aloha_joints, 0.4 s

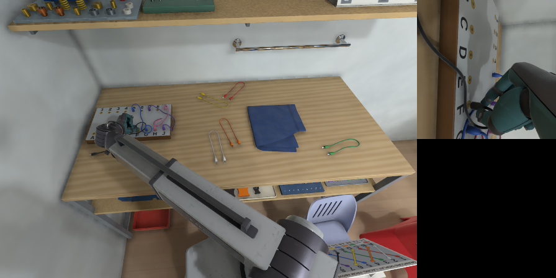R joints -48 82 190 -53 -57 18, 655 461 891, 41 -56 -72, 82 58 1, 0, tips 15 40 122, 16 59 122, 7 35 82, -9 29 69, -16 30 59. Torso joints 635. Base. Head -5 53. Camera 27 166 1606, 60 -5 -80, -8 -100 0
[-0.846, 1.437, 0.190, -0.928, -1.002, 0.319, 0.00, 0.015, 0.040, 0.122, 0.016, 0.059, 0.122, 0.007, 0.035, 0.082, -0.009, 0.029, 0.069, -0.016, 0.030, 0.059, 0.635, 0.000, 0.000, 0.000, -0.081, 0.929]

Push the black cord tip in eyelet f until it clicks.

[-0.846, 1.429, 0.192, -0.925, -1.003, 0.316, 0.00, 0.019, 0.067, 0.108, 0.021, 0.033, 0.111, 0.007, 0.034, 0.078, -0.009, 0.029, 0.064, -0.016, 0.031, 0.058, 0.634, 0.000, 0.000, 0.000, -0.081, 0.929]
